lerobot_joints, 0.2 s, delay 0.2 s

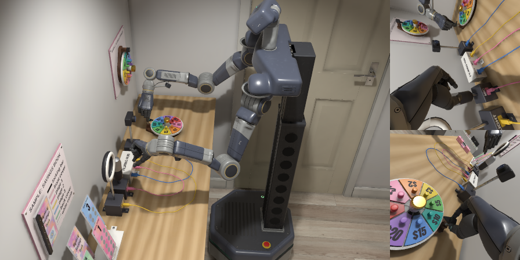R joints 7 52 -12 44 46 -89 -92, 610 -120 879, 12 1 -99, -3 100 0, 4, tips 15 33 124, 16 59 125, 7 45 63, -10 42 56, -22 42 51. L joints 50 40 -28 84 60 -83 -98, 580 345 992, 62 17 -77, -26 97 0, 8, tips 15 -30 124, 15 -63 126, 7 -44 74, -10 -40 66, -22 -40 59. Torso joints 620. Base. Camera 242 1578 2148, 5 -79 -62, -100 -7 1
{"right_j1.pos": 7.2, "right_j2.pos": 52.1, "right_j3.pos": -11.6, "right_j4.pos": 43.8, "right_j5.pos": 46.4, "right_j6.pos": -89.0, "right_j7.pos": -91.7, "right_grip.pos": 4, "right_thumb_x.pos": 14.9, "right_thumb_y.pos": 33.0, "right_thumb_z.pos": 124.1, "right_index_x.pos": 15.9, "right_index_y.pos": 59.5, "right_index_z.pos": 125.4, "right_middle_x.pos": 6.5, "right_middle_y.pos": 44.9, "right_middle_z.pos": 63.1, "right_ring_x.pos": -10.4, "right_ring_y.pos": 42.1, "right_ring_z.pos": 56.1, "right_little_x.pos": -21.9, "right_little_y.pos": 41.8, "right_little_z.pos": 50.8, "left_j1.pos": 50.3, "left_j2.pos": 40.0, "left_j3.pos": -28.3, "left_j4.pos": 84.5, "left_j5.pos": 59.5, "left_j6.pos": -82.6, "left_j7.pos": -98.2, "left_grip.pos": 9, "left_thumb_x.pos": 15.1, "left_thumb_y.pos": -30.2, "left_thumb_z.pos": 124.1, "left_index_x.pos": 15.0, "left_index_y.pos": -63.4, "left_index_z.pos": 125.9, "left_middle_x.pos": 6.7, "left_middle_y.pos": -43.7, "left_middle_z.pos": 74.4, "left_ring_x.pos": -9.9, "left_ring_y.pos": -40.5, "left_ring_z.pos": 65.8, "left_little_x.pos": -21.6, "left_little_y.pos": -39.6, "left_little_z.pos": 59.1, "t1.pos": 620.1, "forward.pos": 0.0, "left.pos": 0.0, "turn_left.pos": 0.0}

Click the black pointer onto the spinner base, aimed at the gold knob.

{"right_j1.pos": 7.5, "right_j2.pos": 53.3, "right_j3.pos": -11.6, "right_j4.pos": 40.0, "right_j5.pos": 46.8, "right_j6.pos": -88.4, "right_j7.pos": -95.4, "right_grip.pos": 0, "right_thumb_x.pos": 18.0, "right_thumb_y.pos": 60.8, "right_thumb_z.pos": 112.4, "right_index_x.pos": 20.7, "right_index_y.pos": 33.4, "right_index_z.pos": 113.5, "right_middle_x.pos": 6.5, "right_middle_y.pos": 44.4, "right_middle_z.pos": 63.3, "right_ring_x.pos": -10.0, "right_ring_y.pos": 41.6, "right_ring_z.pos": 56.7, "right_little_x.pos": -21.5, "right_little_y.pos": 41.8, "right_little_z.pos": 50.6, "left_j1.pos": 50.3, "left_j2.pos": 40.0, "left_j3.pos": -28.3, "left_j4.pos": 84.5, "left_j5.pos": 59.5, "left_j6.pos": -82.6, "left_j7.pos": -98.2, "left_grip.pos": 8, "left_thumb_x.pos": 14.6, "left_thumb_y.pos": -30.8, "left_thumb_z.pos": 124.1, "left_index_x.pos": 14.8, "left_index_y.pos": -63.2, "left_index_z.pos": 125.9, "left_middle_x.pos": 6.6, "left_middle_y.pos": -43.7, "left_middle_z.pos": 74.5, "left_ring_x.pos": -9.9, "left_ring_y.pos": -40.5, "left_ring_z.pos": 65.9, "left_little_x.pos": -21.3, "left_little_y.pos": -39.5, "left_little_z.pos": 58.4, "t1.pos": 620.0, "forward.pos": 0.1, "left.pos": -0.1, "turn_left.pos": 0.0}
